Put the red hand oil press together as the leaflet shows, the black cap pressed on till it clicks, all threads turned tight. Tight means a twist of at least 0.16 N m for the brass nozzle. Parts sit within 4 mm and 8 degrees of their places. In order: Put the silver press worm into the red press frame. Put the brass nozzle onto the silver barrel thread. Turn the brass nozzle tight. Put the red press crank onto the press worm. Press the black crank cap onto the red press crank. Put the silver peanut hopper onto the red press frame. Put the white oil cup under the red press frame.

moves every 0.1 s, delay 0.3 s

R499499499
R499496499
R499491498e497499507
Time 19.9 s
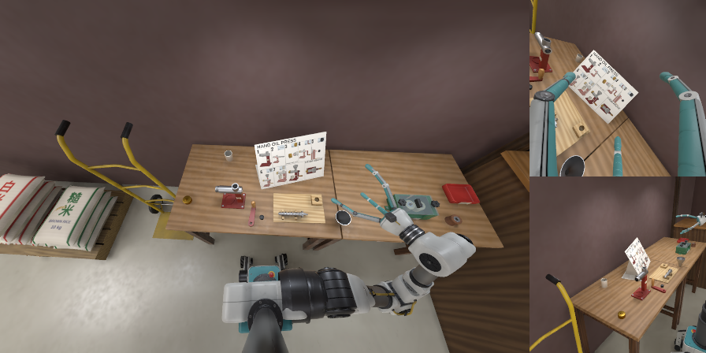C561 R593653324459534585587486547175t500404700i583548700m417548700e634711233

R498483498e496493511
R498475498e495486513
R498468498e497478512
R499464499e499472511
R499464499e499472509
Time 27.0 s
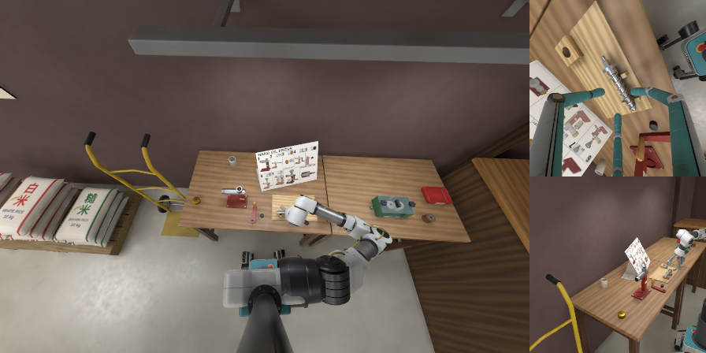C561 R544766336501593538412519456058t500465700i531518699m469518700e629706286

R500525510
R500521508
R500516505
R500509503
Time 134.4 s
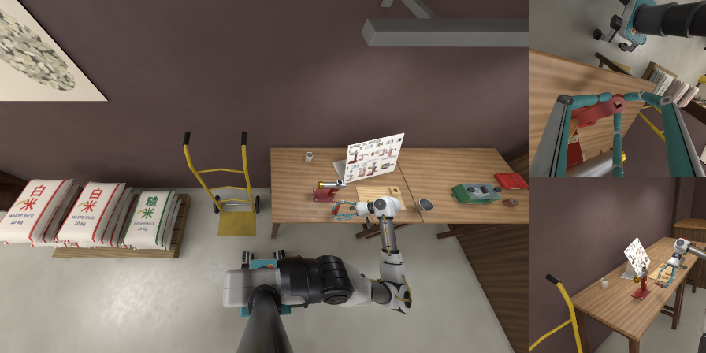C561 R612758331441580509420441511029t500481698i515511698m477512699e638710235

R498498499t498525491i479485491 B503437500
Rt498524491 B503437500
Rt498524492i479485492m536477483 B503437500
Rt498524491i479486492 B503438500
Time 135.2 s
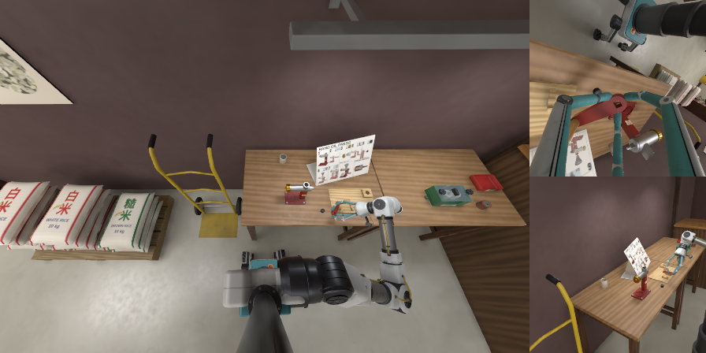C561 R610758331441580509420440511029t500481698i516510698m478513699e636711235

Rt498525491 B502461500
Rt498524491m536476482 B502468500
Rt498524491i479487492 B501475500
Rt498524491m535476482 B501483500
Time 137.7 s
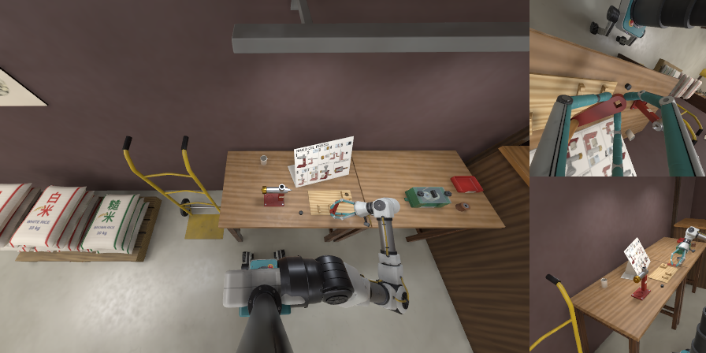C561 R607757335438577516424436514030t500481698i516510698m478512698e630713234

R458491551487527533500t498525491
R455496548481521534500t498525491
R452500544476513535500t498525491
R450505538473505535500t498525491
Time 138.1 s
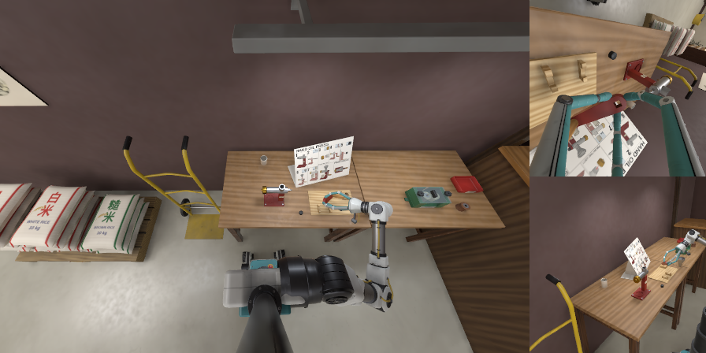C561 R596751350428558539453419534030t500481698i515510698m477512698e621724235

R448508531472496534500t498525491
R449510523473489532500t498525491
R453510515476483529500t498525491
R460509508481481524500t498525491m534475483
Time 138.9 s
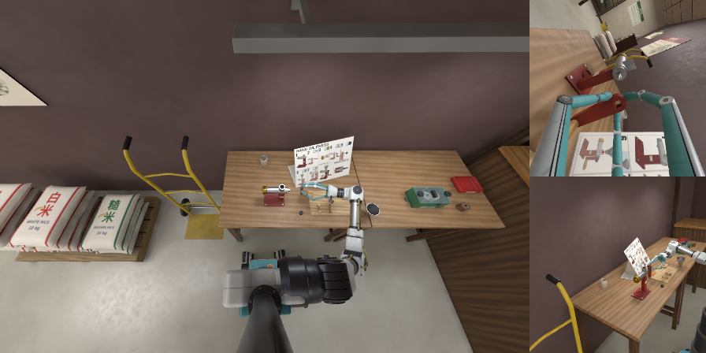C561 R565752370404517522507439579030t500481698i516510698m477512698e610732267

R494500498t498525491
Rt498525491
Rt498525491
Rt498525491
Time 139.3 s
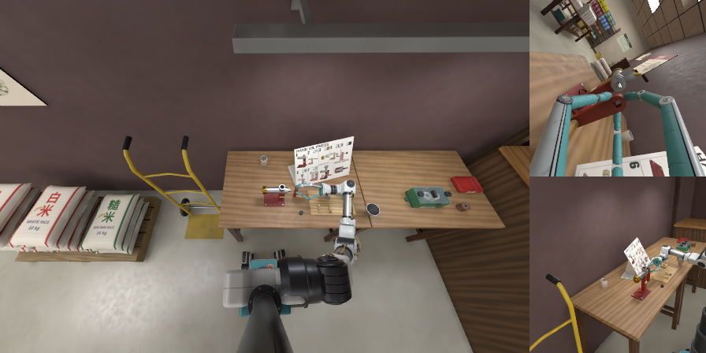C561 R557753369400501502501451587030t500481698i516510698m477512698e605731280

Rt498525491
Rt498525491
Rt498525491
Rt498525491i482489493
Rt498525491
Rt498525491i482489494
Rt498525491m534475482
Rt498525491
Rt498525491
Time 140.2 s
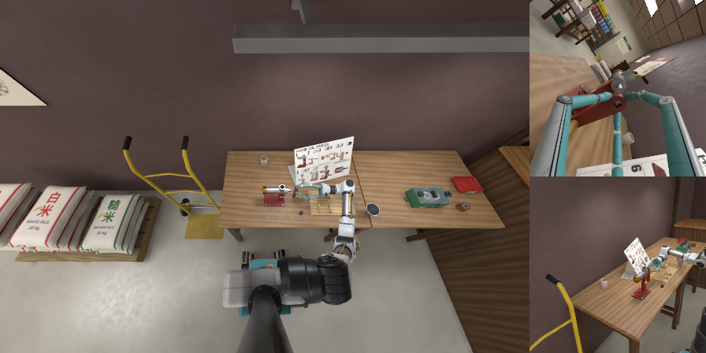C561 R556753369400500501501451587030t500481698i516510698m477512698e604731281

R498497498500499500500t498525491
R495493493502498499500t498525491
R492489489503496498500t498525491
R488489488503496498500t498525491m533474482
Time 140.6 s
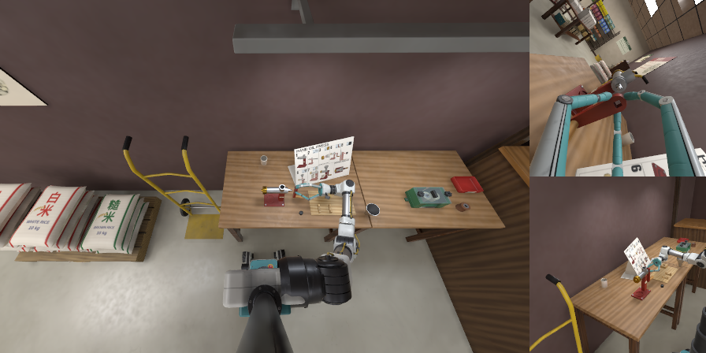C561 R556753369400500501501451587030t500481698i516510698m478512698e604731281

R486491490t498525491
R484494494501498499500t498525491
R484497497501499500500t498525491
R486497498t498525491
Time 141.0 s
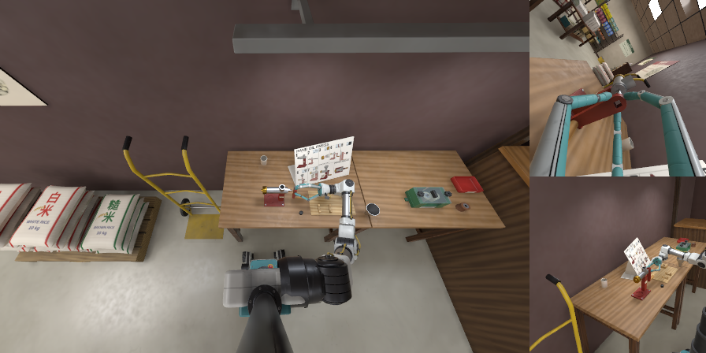C561 R554751366400502498497449586030t500481698i516510698m478512698e605732279

R488498499t498525491
R490498499t498525491
R492499499t498525491
R494499499t498525491
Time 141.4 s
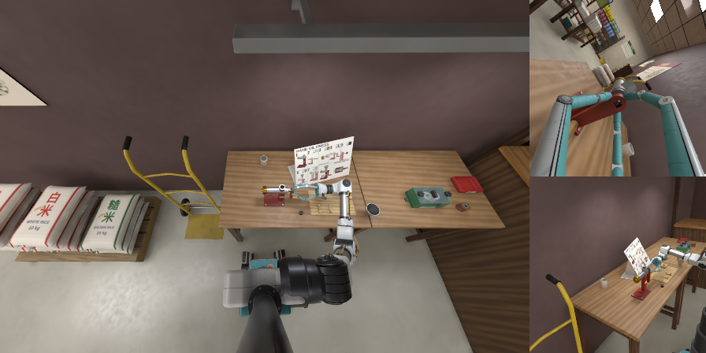C561 R549750365400502496496448585030t500481698i516510698m477512698e604733278

Rt498525491
Rt498525491
Rt498525491
Rt498525491
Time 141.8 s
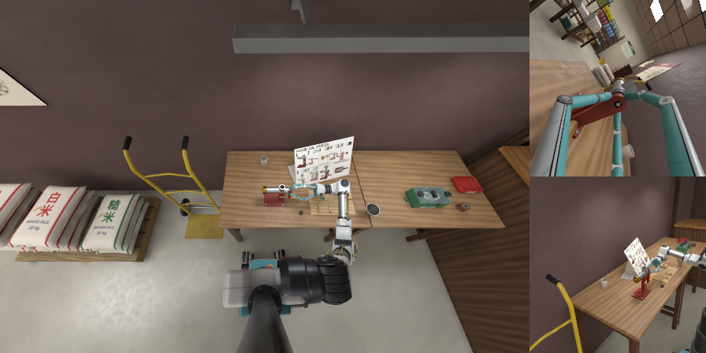C561 R547750365400502496496448585030t500481698i516510698m477512698e603734278

Rt498525491
Rt498525491
Rt498525491
Rt498525491
Rt498525491
Rt498525491
Rt498525491
Rt498525491
R497498499t498525491
R495498499t498525491
R492498499502500499500t498525491
R491499498504500499500t498525491
R493499498505500500500t498525491
R495499498503500500500t498523492i483489494m532476484
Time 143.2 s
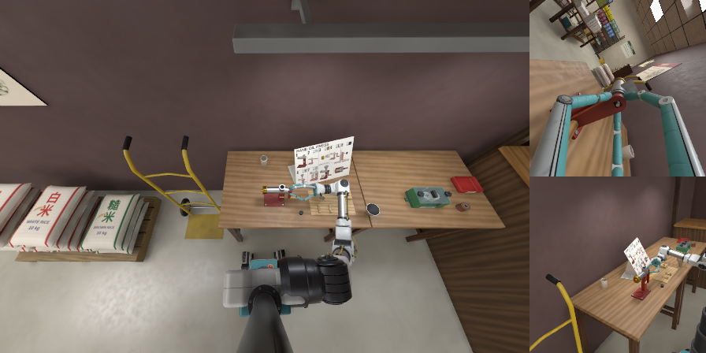C561 R546750365400502496496448585030t500481698i516510698m477512698e602734278

R498499499t499511497i492495498m516488494
Rt500499500i500500501m500500501
Ri501500500m499500500
Rt500499500i501501500m499500500
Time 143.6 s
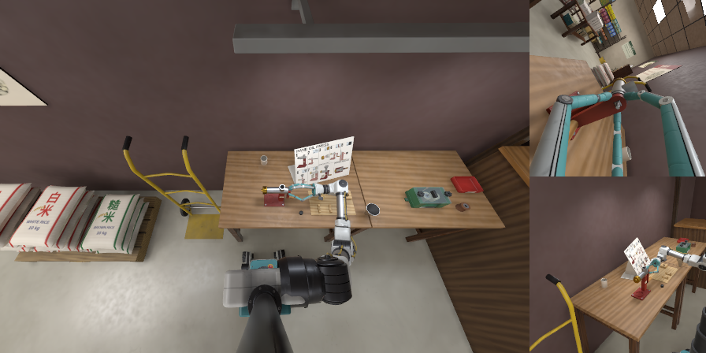C561 R545750365400502496496444583030t500481698i516510698m477512698e602735277

Rt500499500i502501499m499500499
Rt500497500i503501500m498501500
Rt500489500i510505500m492505500
hold
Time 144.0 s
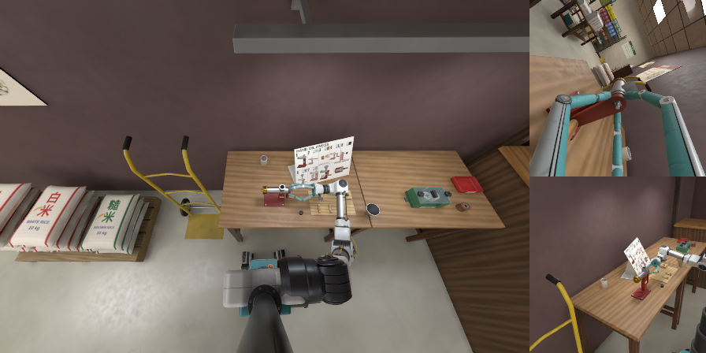C561 R545750365400502496496444583035t500478699i517511699m475513699e601735277

Rt500493501i507504501m496503501
Rm501500501
Ri502500500m503499500
Rm503499500
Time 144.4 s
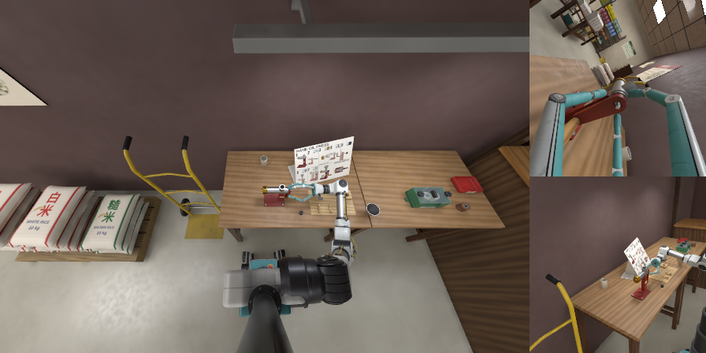C561 R545750365400502496496444583052t500468699i526516699m469517699e602735277

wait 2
R508498499
R519498499
R532497499500500496500
R538496500500500491500t500503500i498499500m502499500e526482504
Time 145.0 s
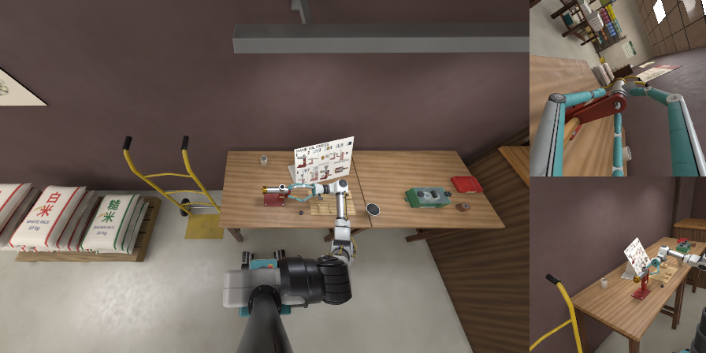C561 R545750365400502496496444583054t500466700i529517699m471517699e602735277

R532493500499501479500t500505500i496498500m504498500e535476497
R521491500497501467500m504498500e540473492
R510492495495502458500t500504499i496498499m504498499
R503495490494503454500t500510497i488493497m512493497
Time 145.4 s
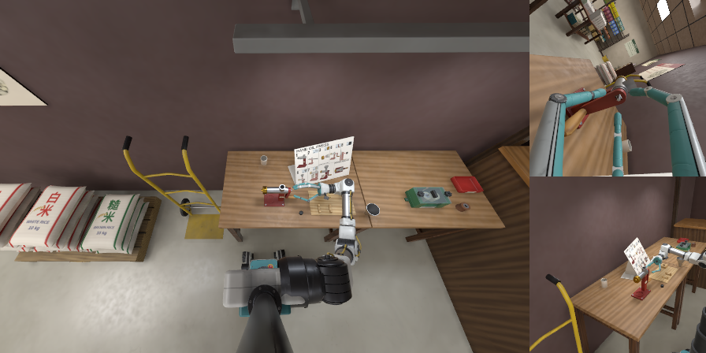C561 R555750365400508496493445583052t500468700i528516699m472516699e606732278

R499503480493505454500t500501500i499500500m500499500
R496511472492507454500t500497501
R495521464493509454500i506503502m494503502
R495529460494510455500e515487488
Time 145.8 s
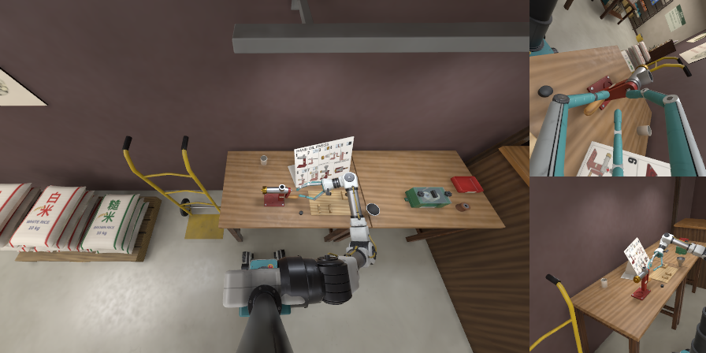C561 R560752364414551497472458586031t500477698i519511697m481511698e618723274

R497534460497509456500e506495493
R499534464498508459500
R501530471500506464500
R503525478501504470500
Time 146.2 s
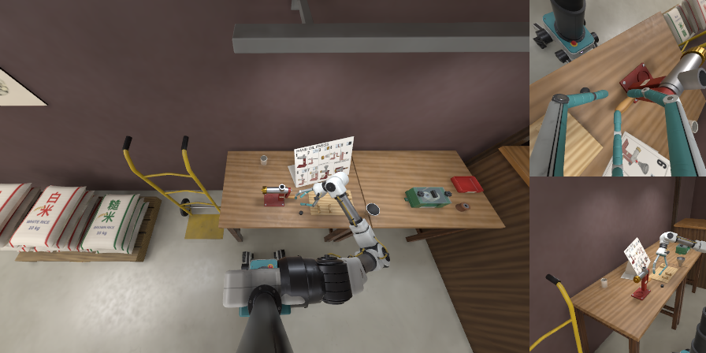C561 R561760355446584498464480591043t500472699i524514699m475514700e627715270

R503518484501502477500
R503513489501501484500e497501507
R501507493500501490500e500498505
hold
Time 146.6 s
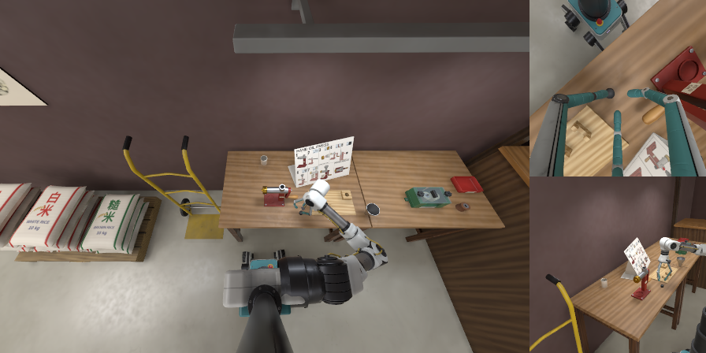C561 R565773344489599500466497594043t500472699i525514699m475514700e626717271

hold
hold
hold
hold
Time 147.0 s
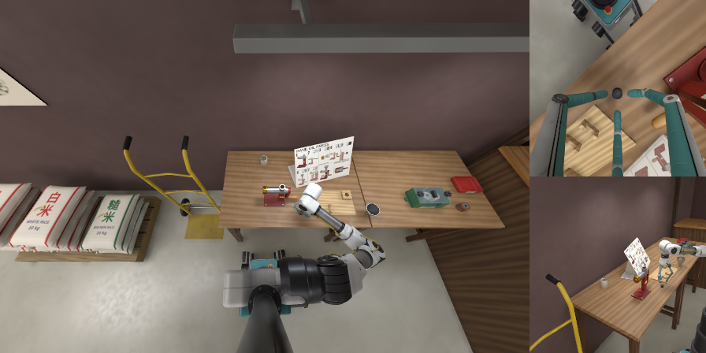C561 R566776342500600500467500594043t500472699i525514699m475514700e624718273

hold
R500507500
R500516500
R501525500500499501500
R501527500
R501525500
R500519500
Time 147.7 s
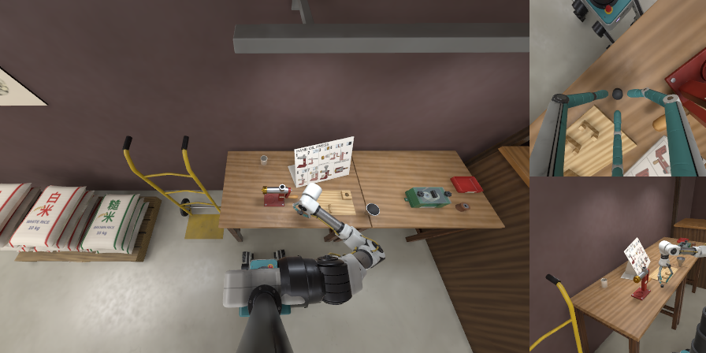C561 R567778342501600500467501594043t500472699i525514699m475514700e624718273

R499511500
hold
hold
Rt500502500i498499500m503499500
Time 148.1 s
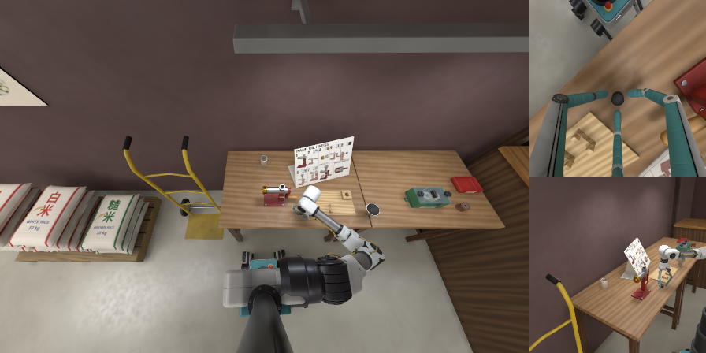C561 R567786342500600500466500594043t500472699i525514699m475514700e623720271

R499499499t500504500i496498500m505498500
Rt500504500i496498500m505498500
Rt500504500i496498500m505497500
Rt500504500i496498500m504497500
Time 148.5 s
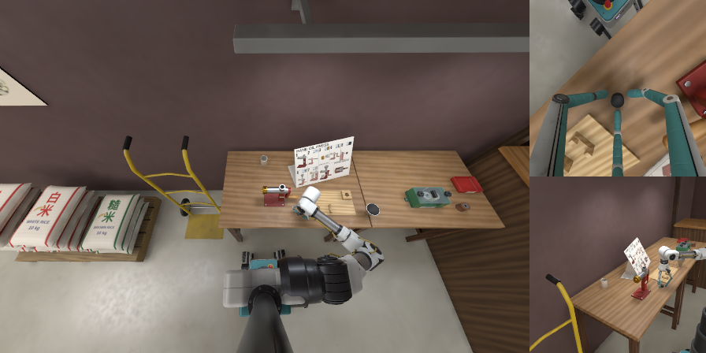C561 R567788342500600500466500594042t500473699i524514699m476514700e623720270

Rt500504500i496498500m504497500
Rt500504500i496498500m504497500
Rt500504500i496498500m505498500
Rt500504500i496498500m505498500
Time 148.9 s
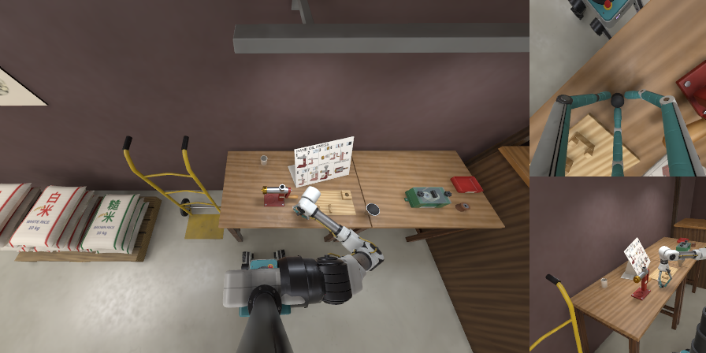C561 R567788342500600500466500594028t500479699i518510699m483510700e623720270

Rt500505498i493496497m508496497
Rt500516494i478487491m522487490
Rt500527488i465480482m534479481
Rt500530487i461478479m537477479
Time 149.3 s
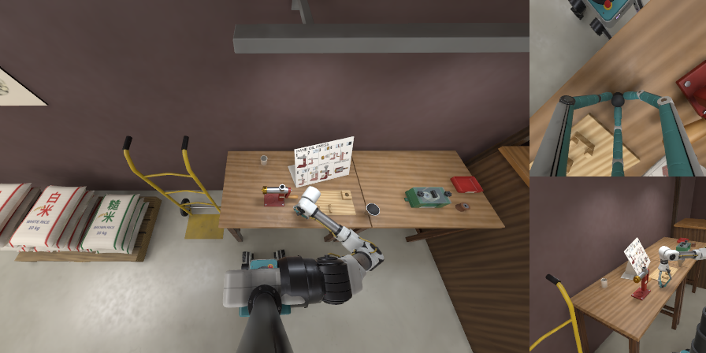C561 R567788342500600500466500594022t500482700i516509700m486509700e623720270

Rt500528488
Rt500527489
hold
hold
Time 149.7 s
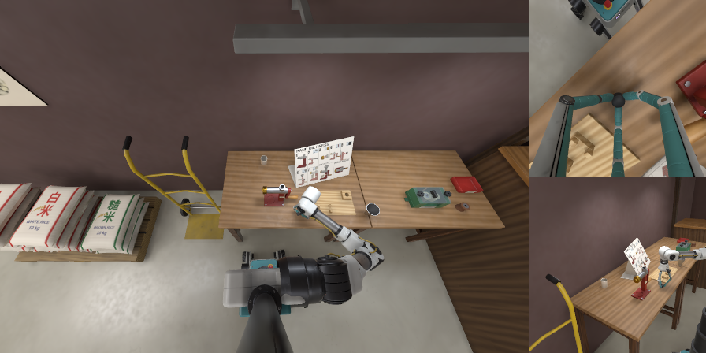C561 R567788342500600500466500594019t500485697i515509699m488508699e623720270

R499490499
R499479500
R499463504500500504500
R499452509500501510500
R499443521500503522500
R499439534499505533500
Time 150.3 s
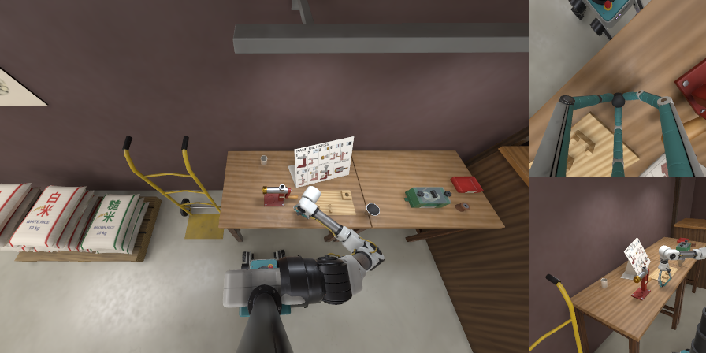C561 R567786342500600500466500594018t500485697i515509699m488508699e624720271

R500438544498507542500
R501439550496508546500e502495509
R503447550494510547500e492505514
R503457546492510547500e483513518
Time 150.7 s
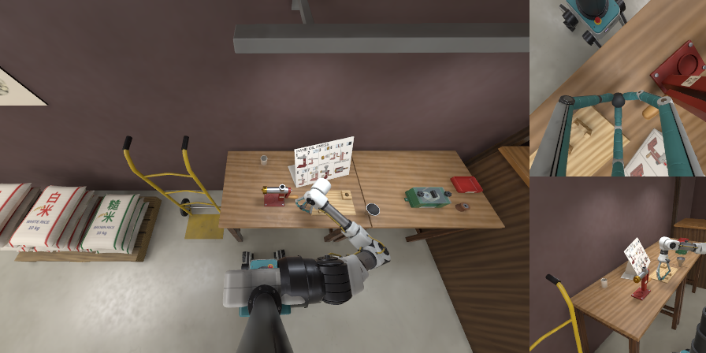C561 R566769348480598500469494595018t500485697i515509699m488508699e629714272

R502475536491510547500
R499491524490509546500t500526490i461479479m536476479
R496507510491507544500
R493516500492504542500
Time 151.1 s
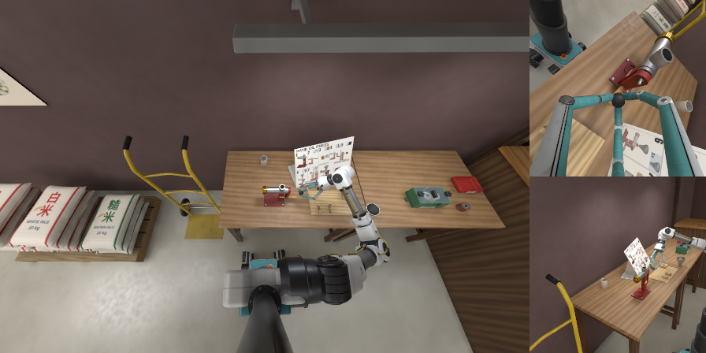C561 R563750364434575498484489598018t500485697i515509699m488508699e627713276

R491520493494502537500
R491520490496501531500
R492516490497501523500
R493512491498501516500
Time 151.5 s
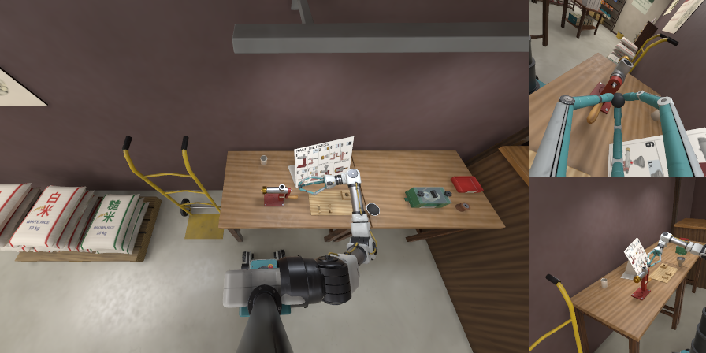C561 R561747370406534499497495600018t500485698i514509699m487507699e618722279

Ri463477480m538478479
hold
R499500498
hold
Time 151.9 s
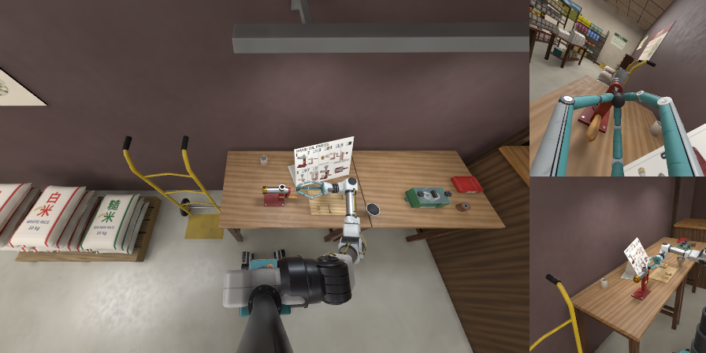C561 R558751368400503499499499600018t500485698i514509699m487507699e609728280

hold
hold
hold
hold
Ri461479479
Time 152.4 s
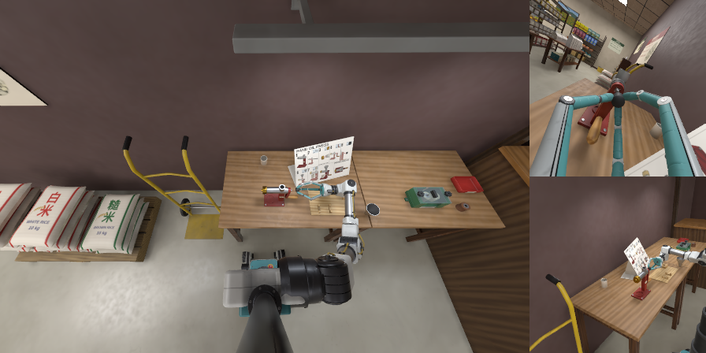C561 R558752367400500499499500600018t500485698i514509699m487508699e608729280

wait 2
R493496496500501500500
R487494494500503499500
R483494493
R482495495
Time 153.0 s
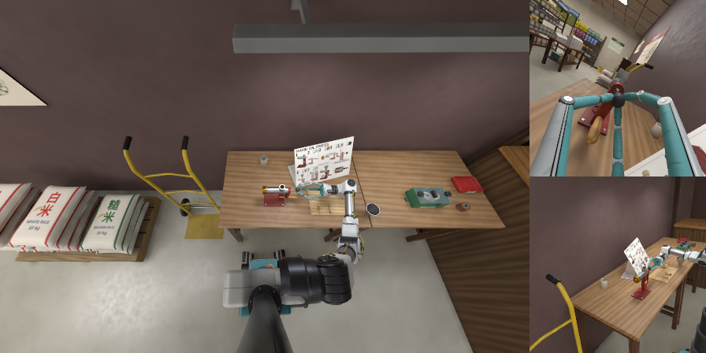C561 R558752367400500499499500600018t500485698i514509699m487508699e609729280

R484497498
R485498499500501500500
R486498499
R487498498
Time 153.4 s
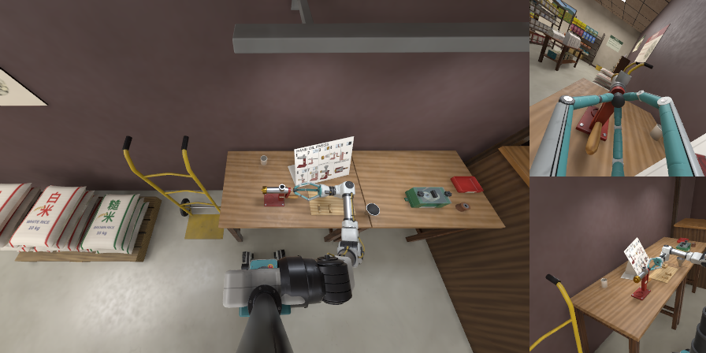C561 R553751366400501502502500600018t500485698i514509699m487508699e609731276

R487499498
R488499499i462477479m538477478
hold
hold
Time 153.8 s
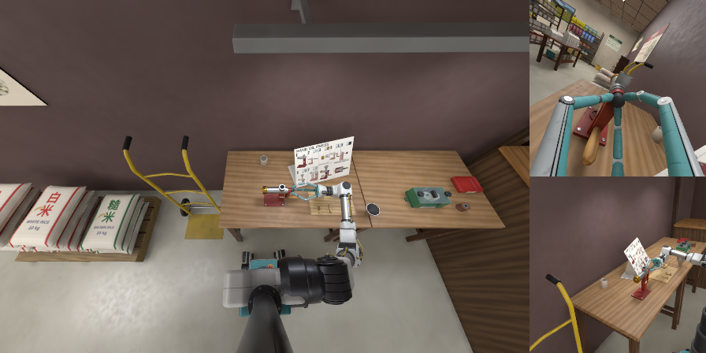C561 R549751366400501503503500600018t500485698i514509699m487508699e607732274

R490498498
hold
hold
hold
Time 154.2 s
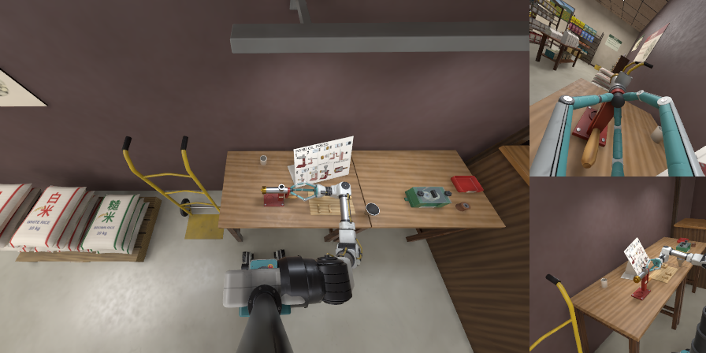C561 R547751366400501503503500600018t500484698i514509698m487507699e605733274

hold
R495498498t500513496i480488492m520489491
R498498498t500500501i500500501m500500501
R499498498t500499500i501500500m499500500
Rt500499500i501501500m499500500
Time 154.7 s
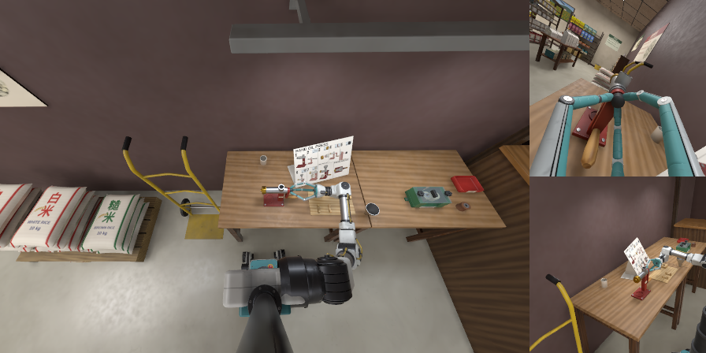C561 R546751366400501503503500600018t500484698i514509698m487507699e604733273

Rt500498499i501501499m499500499
R499499499t500498500i502501500m499501500
Rt500490500i508504500m491506500
R502499499t500485501i513506501m484509500
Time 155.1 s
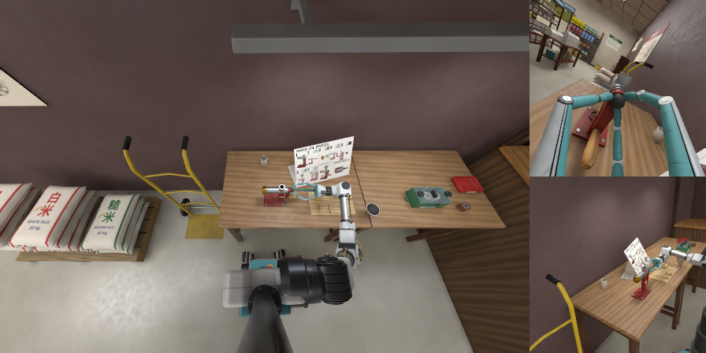C561 R548751366400501503503500600023t500482698i516510699m484509699e606733273

R509499499t500487501i512506501m487507500
R519499500500501499500m494504500
R532500506499505496500t500498501
R542500515498510491500t500497500i503502500m498502500
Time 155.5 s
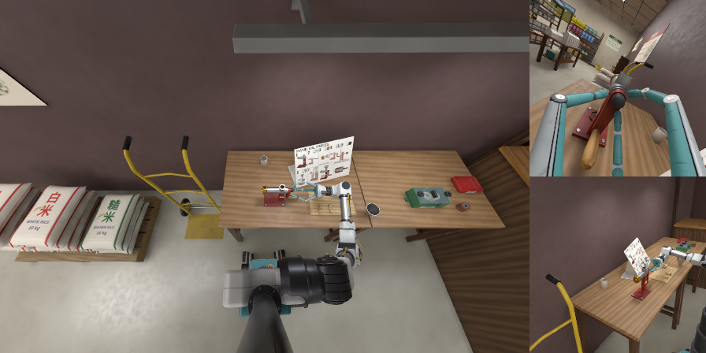C561 R549751366400501503503500600043t500472698i523514699m475514699e607732274

R550502528496520484500t500491500i508504500m493504500
R553504538495529478500t500486500i512507500m488506500
R557506542493536474500t500484500i514508500m486508500
R560505541493538473500t500488500i511507500m488507500
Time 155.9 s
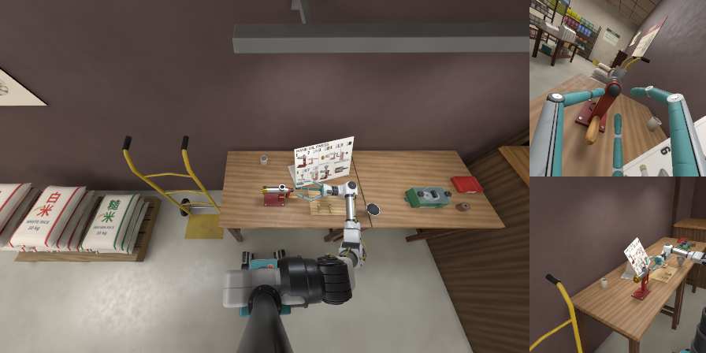C561 R559752369401507509509501600060t500463699i532518699m468519699e610730274

R565502536493538474500t500493500i507504500
R569498530493538475500
R572494522493537477500
R573489515493536480500
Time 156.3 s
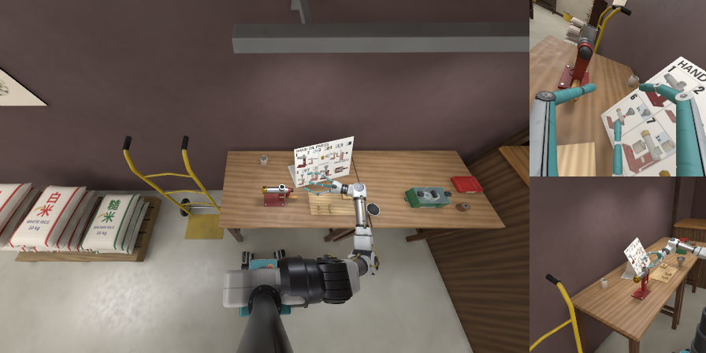C561 R576756384414532539541501591094t500446699i546527700m454527699e619725265

R574485507492535483500e514485482
R574482500491534485500
R574480491489533488500
R573480482488532490500
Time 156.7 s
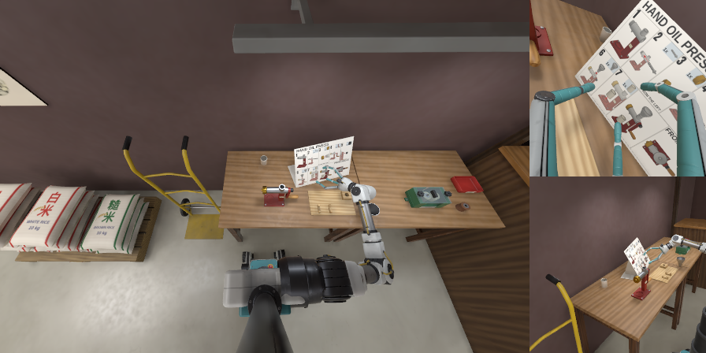C561 R606757395452558566577492563100t500444699i549528700m451528699e628718256

R571483471485531493500
R568487462482530494500
R562493453479529495500
R556499446476528495500
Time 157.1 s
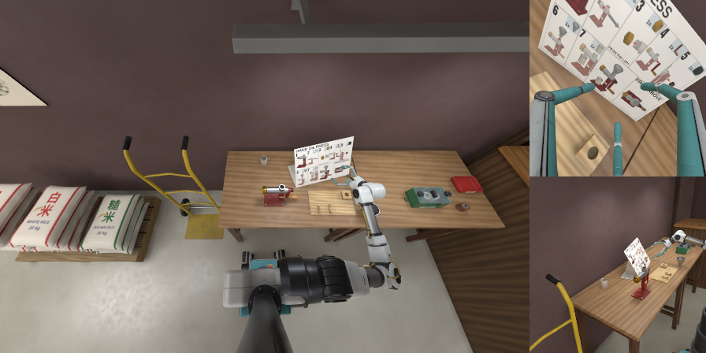C561 R632752393486571569593486534100t500444699i549528700m451528699e631714252

R548505440473526495500
R542509436471524495500
R535511436470521494500e516473504
R530512438471518494500e515473505
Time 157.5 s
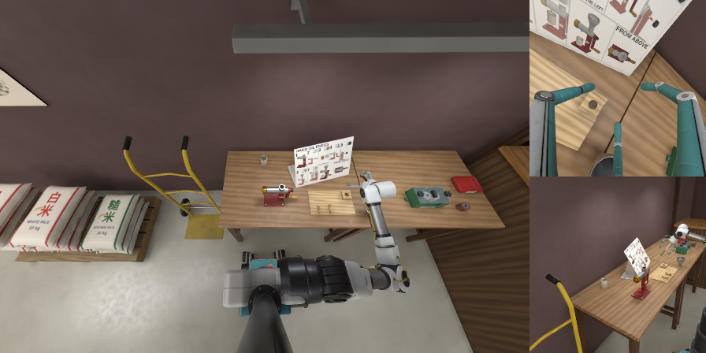C561 R655752377510585551599485506100t500444699i549528700m451528699e635709250

R524510444474515494500
R518508452478512495500
R512506463483509496500
R508503474488506497500
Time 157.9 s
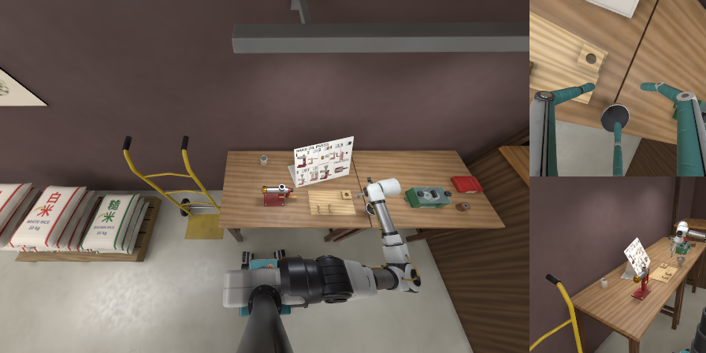C561 R668756354524595518597478488100t500444699i549528700m451528699e640700250

R504501485493504498500
hold
hold
hold
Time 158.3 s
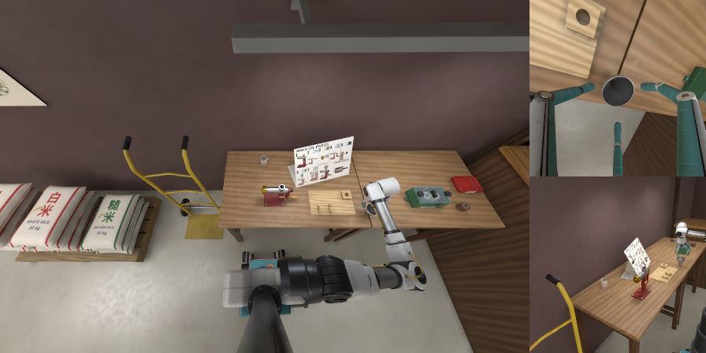C561 R673759341529596497594471483100t500444699i549528700m451528699e642696252

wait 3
R502499504500500499500
R504502509
R505511509
R505520505
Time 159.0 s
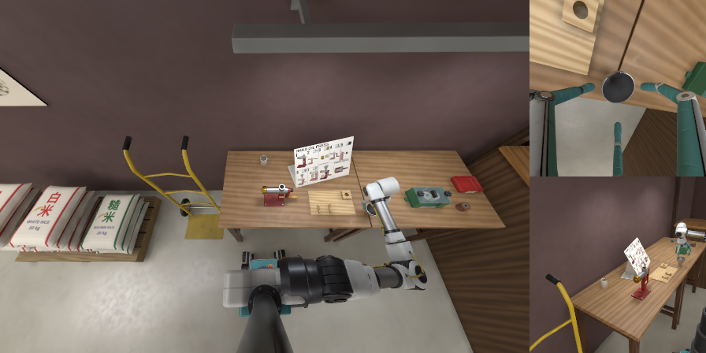C561 R673759340530595495594470483100t500444699i549528700m451528699e642695252

R504525500
R504526498
R503522498e497505501
R502516499
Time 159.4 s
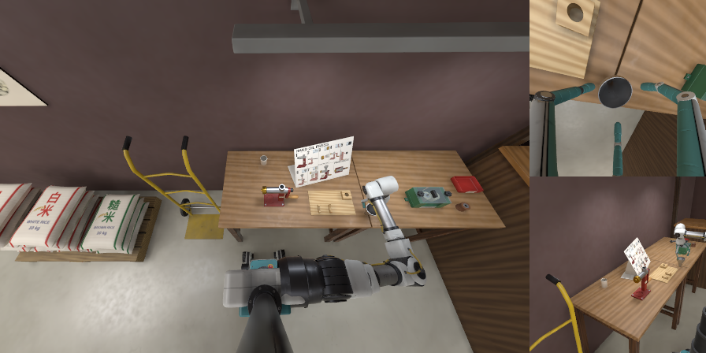C561 R675762343530595494594469483100t500444699i549528700m451528699e642695255

R501508499
hold
hold
Rt500503500i498499500m503498500
